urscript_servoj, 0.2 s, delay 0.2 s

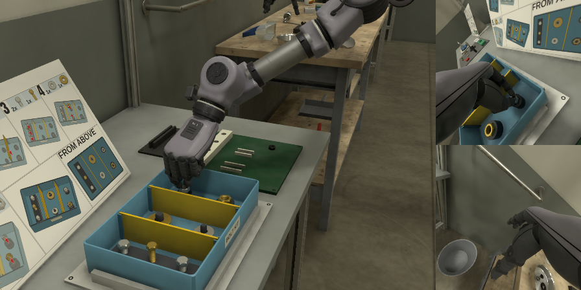R joints -13 0 127 0 -77 0, 390 -270 242, 0 0 -100, 100 0 0, 96, tips 15 -12 123, 26 105 124, 5 106 125, -16 106 122, -40 102 103. L joints -5 36 55 2 -39 77, 314 681 52, 0 -3 -100, -32 -95 3, 0, tips 14 -38 124, 21 -53 124, 5 -45 63, -12 -43 56, -28 -40 51. Torso joints 726. Base. Camera -52 1372 513, 35 -83 -44, -92 -39 0
servoj([-0.2284, -0.0046, 2.2222, -0.0062, -1.3457, 0.0004]) # right
rq_move(0) # right
set_thumb([0.015, -0.012, 0.123]) # right
set_index([0.026, 0.105, 0.124]) # right
set_middle([0.005, 0.106, 0.125]) # right
set_ring([-0.016, 0.106, 0.122]) # right
set_little([-0.040, 0.102, 0.103]) # right
servoj([-0.0955, 0.6242, 0.9649, 0.0317, -0.6874, 1.3438]) # left
rq_move(255) # left
set_thumb([0.014, -0.038, 0.124]) # left
set_index([0.021, -0.053, 0.124]) # left
set_middle([0.005, -0.045, 0.063]) # left
set_ring([-0.012, -0.043, 0.056]) # left
set_little([-0.028, -0.040, 0.051]) # left
set_torso([0.726])
set_base([0.000, 0.000, 0.0000])

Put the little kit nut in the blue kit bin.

servoj([-0.0745, 0.6108, 0.9252, 0.0194, -0.6645, 1.3384]) # left
set_thumb([0.016, -0.050, 0.120]) # left
set_index([0.020, -0.042, 0.119]) # left
set_ring([-0.012, -0.043, 0.057]) # left
